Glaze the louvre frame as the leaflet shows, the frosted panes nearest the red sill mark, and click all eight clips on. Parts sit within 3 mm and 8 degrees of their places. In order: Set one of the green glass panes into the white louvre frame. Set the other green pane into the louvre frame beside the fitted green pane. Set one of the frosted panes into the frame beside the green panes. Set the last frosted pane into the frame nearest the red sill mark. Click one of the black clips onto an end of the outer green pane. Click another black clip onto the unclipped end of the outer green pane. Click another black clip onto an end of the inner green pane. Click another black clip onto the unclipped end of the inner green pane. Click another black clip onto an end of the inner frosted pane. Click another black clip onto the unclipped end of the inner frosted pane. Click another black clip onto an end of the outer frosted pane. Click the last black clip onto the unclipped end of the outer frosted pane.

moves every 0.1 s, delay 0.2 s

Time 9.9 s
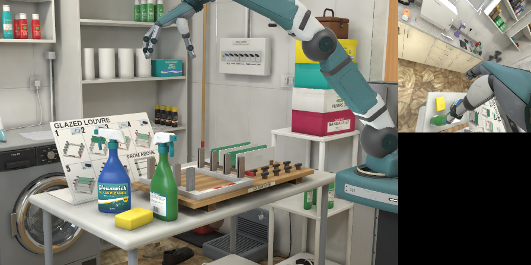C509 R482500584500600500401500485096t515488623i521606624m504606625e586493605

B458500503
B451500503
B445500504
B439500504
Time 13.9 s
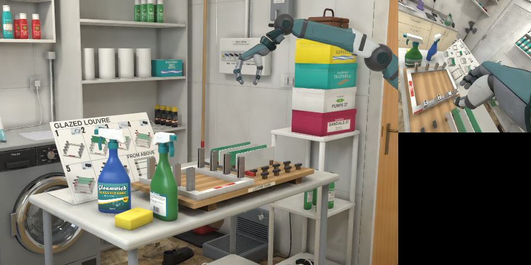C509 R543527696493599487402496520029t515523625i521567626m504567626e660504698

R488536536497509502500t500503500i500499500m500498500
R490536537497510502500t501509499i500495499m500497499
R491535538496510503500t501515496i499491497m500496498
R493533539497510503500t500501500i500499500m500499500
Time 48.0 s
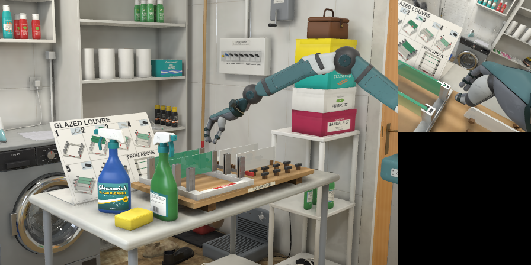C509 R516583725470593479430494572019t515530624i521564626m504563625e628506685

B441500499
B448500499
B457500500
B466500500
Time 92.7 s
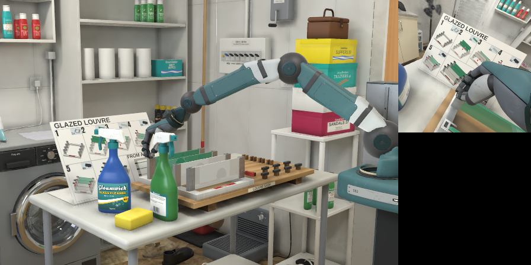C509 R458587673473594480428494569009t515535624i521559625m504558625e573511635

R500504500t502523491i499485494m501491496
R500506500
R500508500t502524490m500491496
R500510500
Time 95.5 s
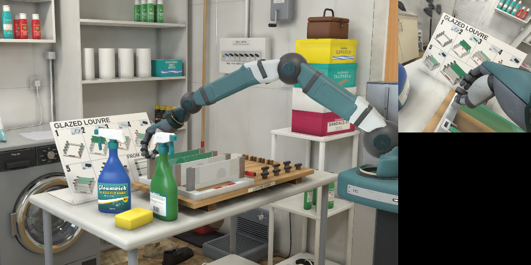C509 R458587673473594480428494569025t515527624i521566625m505566625e573511635

R530487488
R541494484
R547499481500500499500
R549500480
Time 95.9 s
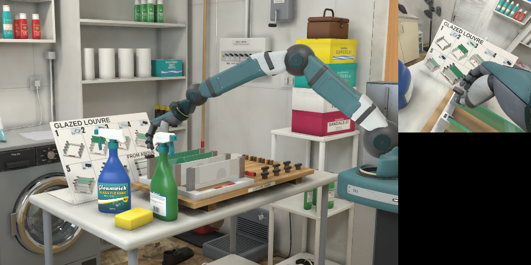C509 R464580670473594480428494569025t515527624i521566625m505566625e579503633

R549501481
R549501481
R548501480
R548501480
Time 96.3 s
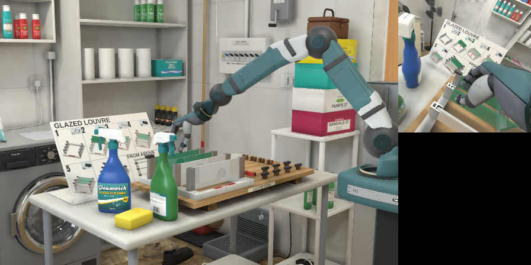C509 R484580663473594480428494569025t515527624i521566625m505566625e593490627

R547501480
R545501482500500498500
R538501484
R528501488
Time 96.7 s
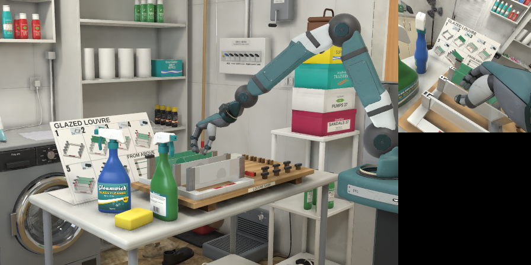C509 R504580655473594480428494569025t515527624i521566625m505566625e608482621

R516501493
R506500497
R500500499500500499500
hold
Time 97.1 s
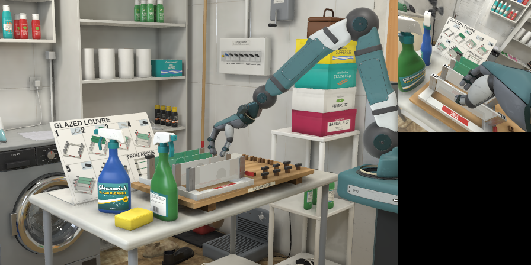C509 R517580650474594480428495569025t515527624i521566625m505566625e618479618

R500500500
B497500500
B488500500
B475500500
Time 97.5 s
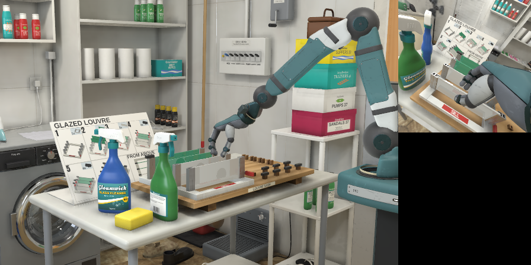C509 R517580649474594480428495569025t515527624i521566625m505566625e618479617

B462500500
B451500500
B442500500
B437500500
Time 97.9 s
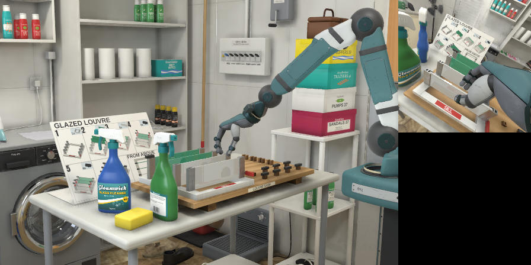C509 R524580656475595480428495569025t515527624i521566625m505566625e625479624

B435500499
B436500499
B439500500
B446500500
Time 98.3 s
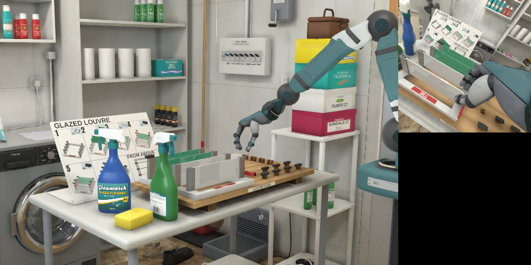C509 R542580674474594480428495569025t515527624i521566625m505566625e643479642

B455500500
B467500500
B481500500
hold
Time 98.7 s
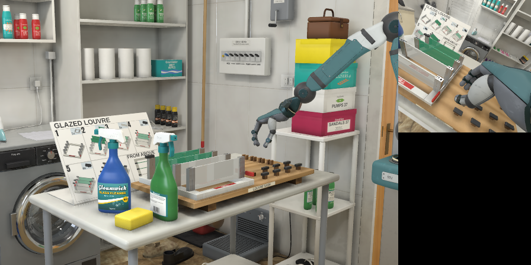C509 R558580690474594479428495569025t515527624i521566625m505566625e659479658

hold
hold
hold
R501510501
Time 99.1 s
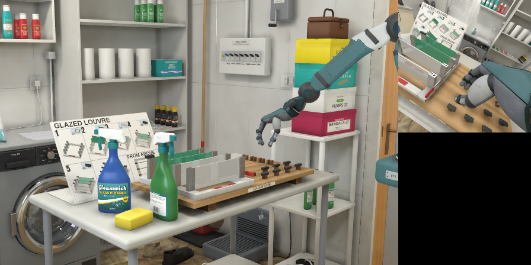C509 R561580693474594480428495569025t515527624i521566625m505566625e663479661

R500521500
R500533501
R501539501
R501540501
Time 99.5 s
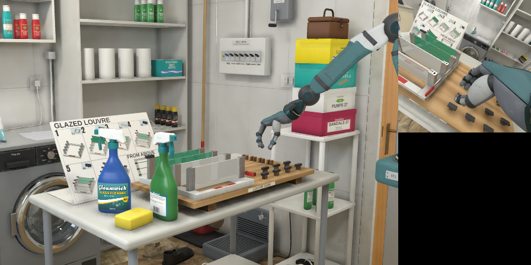C509 R561584694474594480428495569025t515527624i521566625m505566625e660480662

R501536501
R501528501
R501521501
R501516500
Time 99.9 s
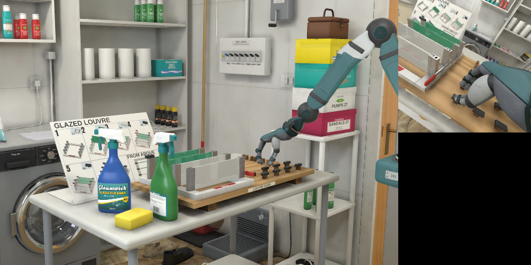C509 R562600694475595480428495569025t515527624i521566625m505566625e649484667

R500513500
R500508500
hold
hold
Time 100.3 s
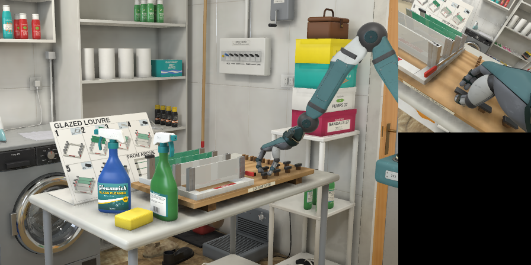C509 R562608694474595480428495569025t515527624i521566625m505566625e643487669

Rt500505500i500496500m500495500
hold
Rm500495500
Rt500504500i500496500m500495500
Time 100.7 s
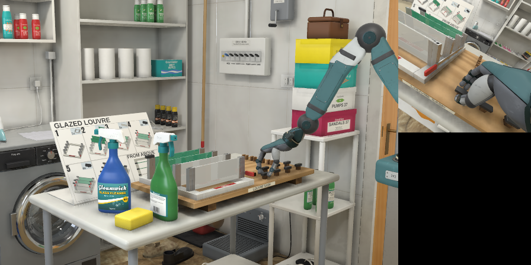C509 R562608694474595480428495569021t515529624i521564625m505564625e642487669

Rt500504500i500496500m500495500
Ri500496500m500495500
Rt500500499i499500500m500499500
Rt501507498i500497499m500498499
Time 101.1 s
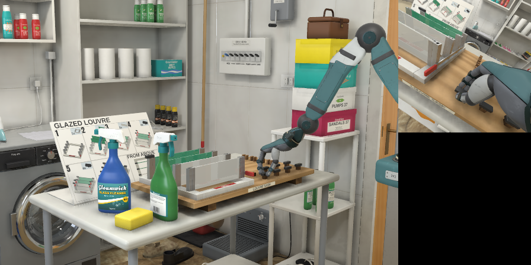C509 R562608694474595480428495569012t515533624i521560625m505559626e643487669

Rt501514495i499492497m500496497
Rt502518494i500489496m500494497
hold
Rm500493497
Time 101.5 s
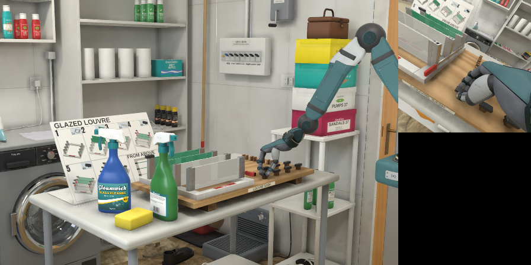C509 R562608694474595480428495569010t515535624i521560625m504558625e643487669

hold
hold
R500494500
R500486500
R500475500
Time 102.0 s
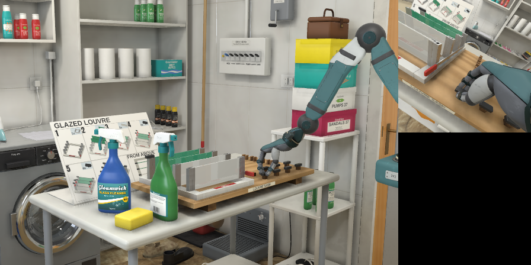C509 R562608694474595480428495569009t515535624i522559625m504558625e643487669

R499466500
R494458502
R487454505
R473462511
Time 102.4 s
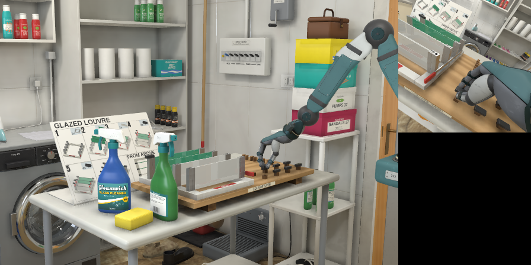C509 R562599694474595480428495569009t515535624i522559625m504558625e650483667

R461474516
R452488519
R450496520
R449499520
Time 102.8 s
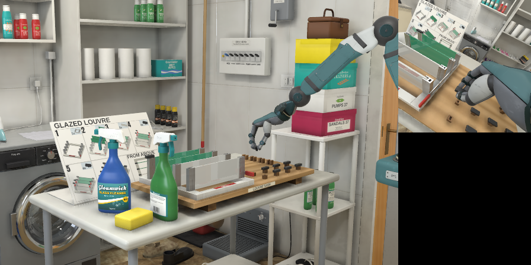C509 R552584698475595480428495569009t515535624i522559625m504558625e652482665

R449500520
R449501521
R450501521
R452500520
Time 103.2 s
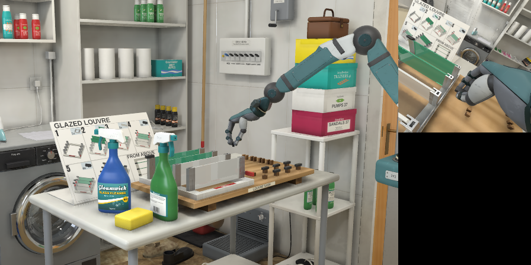C509 R530582706475595480428496569009t515535624i522559625m504558625e637490671

R455500518
R465500514
R476501510
R488500506
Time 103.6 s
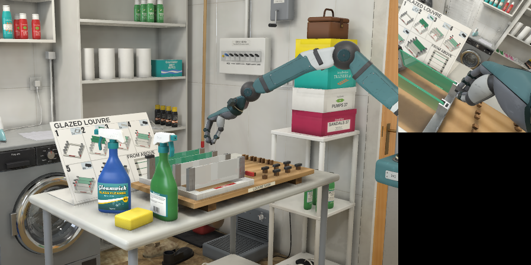C509 R510582714475595479428496569009t515535624i522559625m504558625e623503677

Rt501515495
hold
hold
R501506500
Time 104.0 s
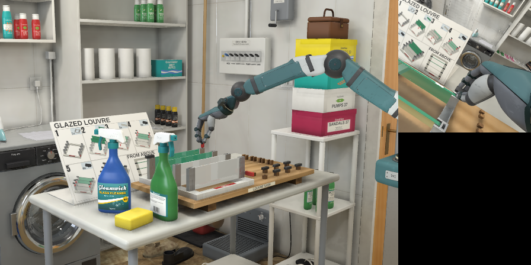C509 R504582717475595480428496569009t515535624i522559625m504558625e619509679

R500511500
R500509500501500500500
hold
hold
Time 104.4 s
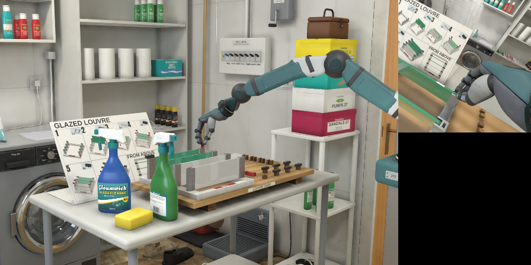C509 R504585717474595480428495569009t515535624i522559625m504558625e618509679

R500500500500500500500
hold
R500500500
hold
R500501500
R500502500
R500503500
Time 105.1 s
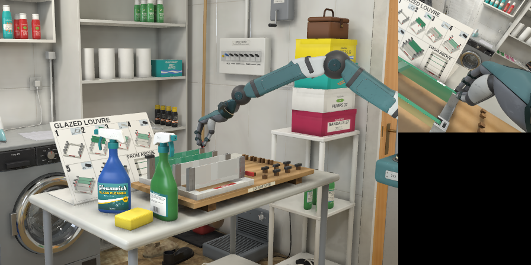C509 R504585717474595480428495569009t515535624i522559625m504558625e618510679

R500503500
R500503500
R500502500
hold
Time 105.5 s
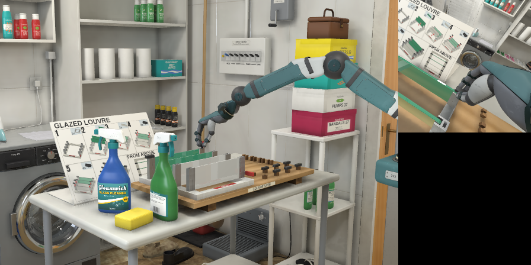C509 R504587717474595480428495569009t515535624i522559625m504558625e618510679

hold
R500502500t501518493i499488495m500492496
R500505500t501521492i499486494m500491496
R500507500t502522491i499485494
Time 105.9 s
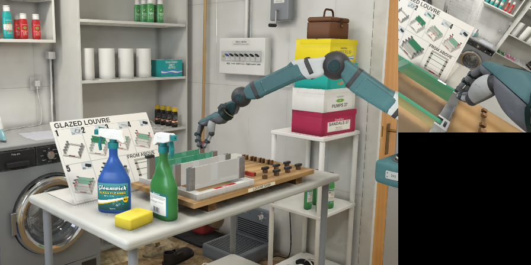C509 R504587717474595480428495569009t515535624i522559625m504558625e618510679

R500507500m501491496
R500510500
R500513500
R500514500
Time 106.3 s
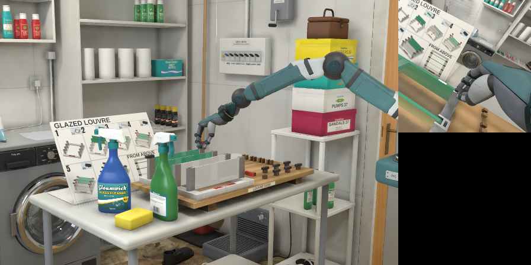C509 R504588717474594480428494569008t515535623i522558624m504558625e617511680

R500515500
Rt502523491i498486495m500492497
hold
R499509500
R499505500
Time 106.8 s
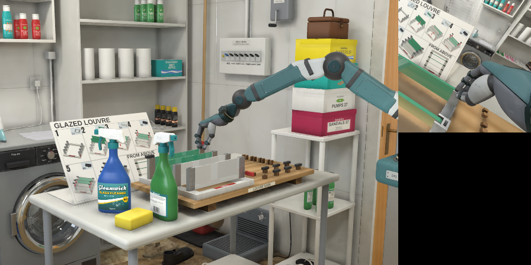C509 R504589717473594481428494569008t516535623i522558624m505557625e617511680

R499501500
R500498500
R500498500
hold
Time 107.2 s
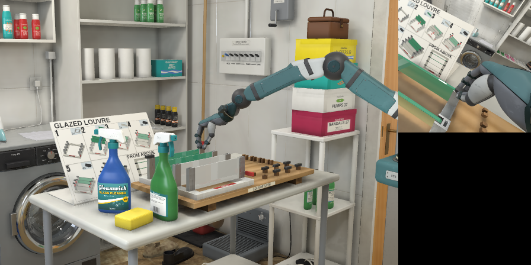C509 R504588717474595480428495569008t516535623i522558625m504558625e617511680

hold
Rt501512496i499493497m500496498
Rt501500500i500499500m500499500
Rt500498500i500502500m500502500
Rt500496500i500504500m500504500
Rt500495500i500507500m500508500
Rt500494500m500507500
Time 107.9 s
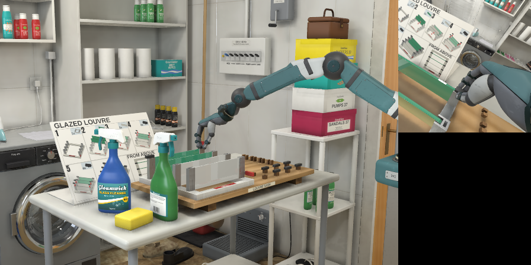C509 R504588717474595480428495569012t515533624i522559625m504559626e617510679

Rt500497500
Ri499501500
R500494500
R500484500
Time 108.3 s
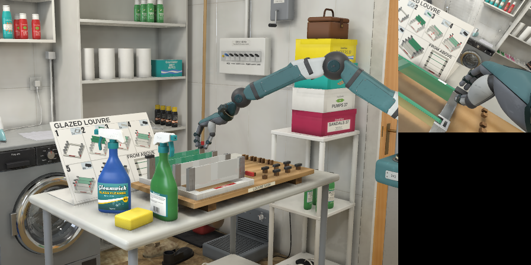C509 R504588717474595480428495569024t515527624i522566625m504566626e617510679

R507479497
R521482490
R534488483t500500501
R545495478
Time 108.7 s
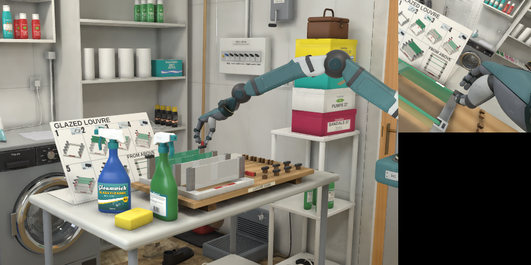C509 R505583717474595480428495569024t515527624i521566625m504567626e619508679

R550500476
R551502476499500500500
R550502476
R548502476
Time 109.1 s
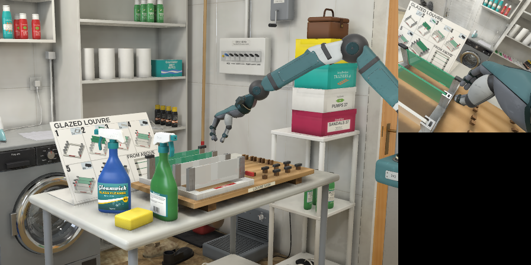C509 R522580709474594480428494569025t515527625i521566625m504567626e632494673

R541502479
R530501485
R518501491
hold
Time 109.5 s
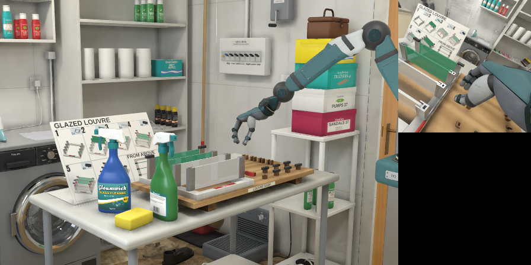C509 R541580700473594479428494569025t515527625i521566625m504567626e647485667

hold
hold
R500500499500500500500
hold
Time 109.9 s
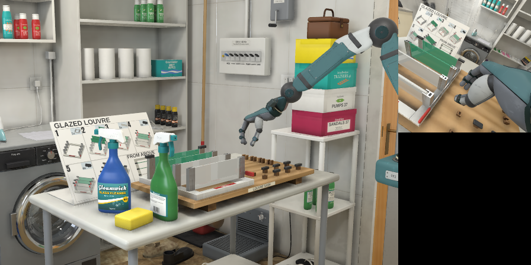C509 R546581697473594479428495569025t515527625i521566625m504567626e650483666

hold
B496500500
B483500500
B467500499
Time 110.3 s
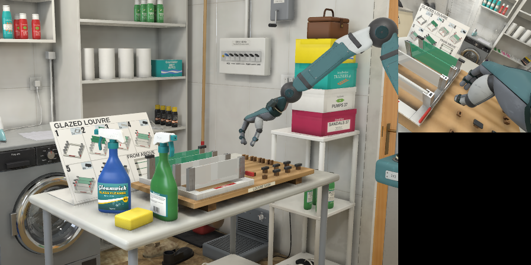C509 R546581697473594479428495569025t515527625i521566625m504567626e650483665

B454500499
B449500499
B452500499
B464500499
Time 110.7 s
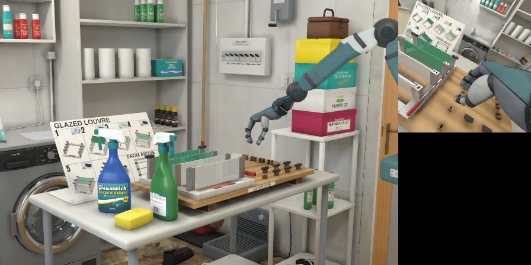C509 R554581706473594479428495569025t515527625i521566625m504567626e659483674

B481500500
hold
hold
hold
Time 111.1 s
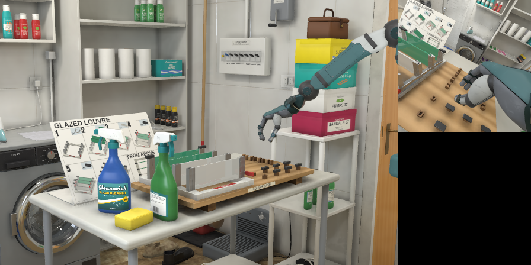C509 R566580717473594479428495569025t515527625i521566625m504567626e670483685

hold
hold
hold
hold
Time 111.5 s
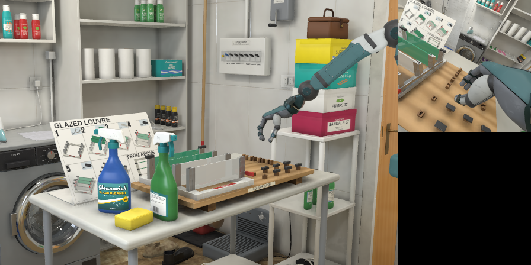C509 R565580717473594479428495569025t515527625i521566625m504567626e670483685

R500510500
R500521499
R499532499
R499538499
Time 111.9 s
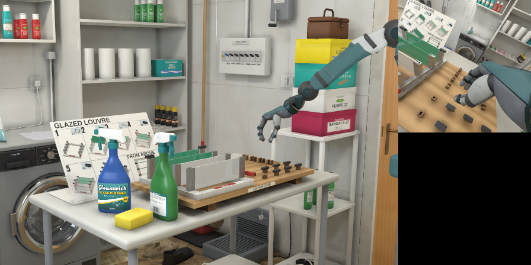C509 R565582717473594479428495569024t515527625i521566625m504567626e669483685

R499540499
R500537499
R500529500
R500520500
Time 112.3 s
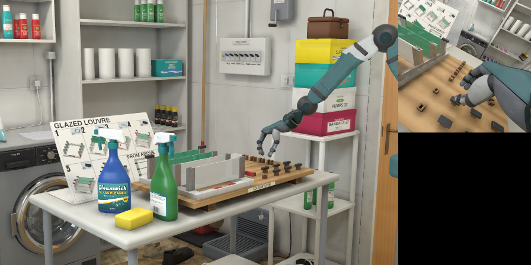C509 R565597716473594479428495569024t515527625i521566625m504567626e660488688

R500515500
R500513500
R500508500
hold
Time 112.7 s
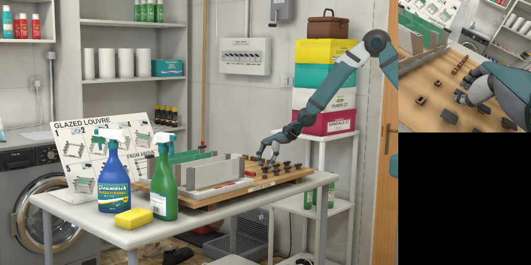C509 R565606716473594479428495569024t515527625i521566625m504567626e654492690

hold
Rt500506500i500496500m500495500
hold
R500500500t500506500i500496500m500494500
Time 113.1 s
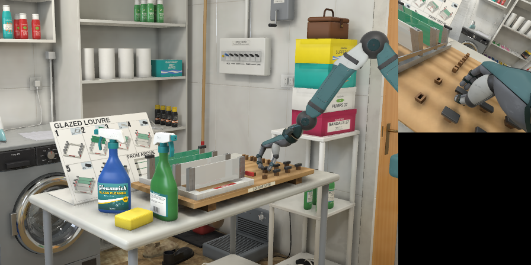C509 R565608716473594479428495569024t515527625i521566625m504567626e653493691

Rt500506500i500495500m500494500
Rt500505500m500494500
Rt500501500i500495500m500497500
Rt500508497i500497498m500498498
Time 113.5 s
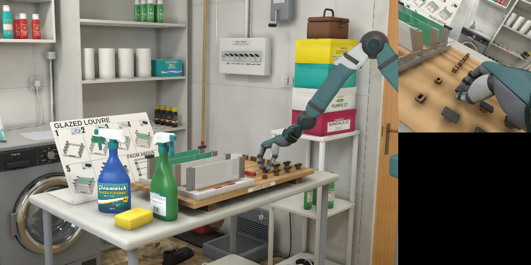C509 R565608716473594479428495569012t515534625i521561626m504560626e653493691

Rt501515494i500493497m500496497
Rt502521492i500490496m500494497
Rt502519493
Ri499489496
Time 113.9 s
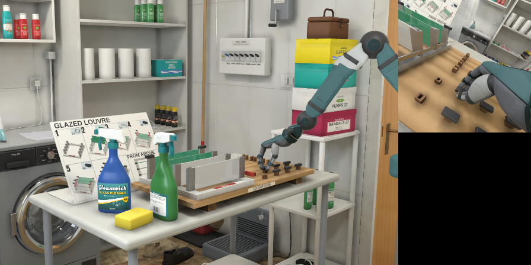C509 R565608716473594479428495569009t515536624i521560625m504559625e653493691

Rt501517494m500493497
hold
hold
R500494500
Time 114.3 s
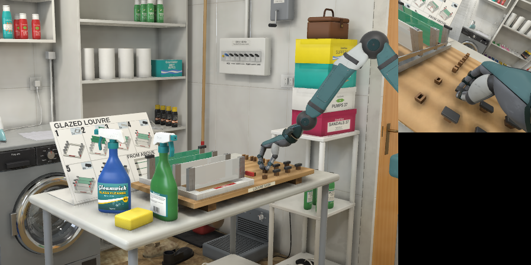C509 R565608716473594479428495569009t515536624i521560625m504559625e653493691

R500486500
R500474500
R499465500
R493456503
